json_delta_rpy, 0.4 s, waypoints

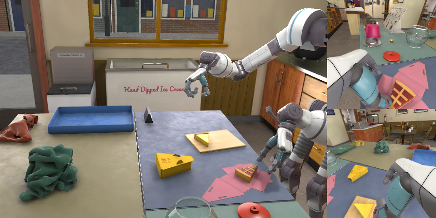R 682 -290 220, 13 56 -82, 98 -21 1, 25, tips 24 27 133, 25 90 135, 9 54 93. L 677 189 76, 51 -21 -83, -38 -92 0, 48, tips 21 -12 153, 22 -104 155, 9 -55 92. Base. Camera 1598 901 722, -48 -80 -36, -86 50 3

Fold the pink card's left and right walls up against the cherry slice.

{"right": {"position": {"x": 0.2, "y": 0.3, "z": 0.2}, "rotation": {"roll": -0.1, "pitch": 0.0, "yaw": 0.0}, "thumb": {"thumb_x": 0.0, "thumb_y": -0.1, "thumb_z": -0.1}, "index": {"index_x": 0.0, "index_y": 0.2, "index_z": 0.1}, "middle": {"middle_x": 0.0, "middle_y": 0.1, "middle_z": 0.3}}, "left": {"position": {"x": -20.9, "y": 38.0, "z": -2.6}, "rotation": {"roll": -0.1, "pitch": -1.4, "yaw": -25.6}, "thumb": {"thumb_x": 0.1, "thumb_y": 0.7, "thumb_z": 0.0}, "middle": {"middle_x": 0.0, "middle_y": 0.0, "middle_z": 0.1}}, "base": {"forward": -0.1, "left": 0.0, "turn_left": 0.0}}
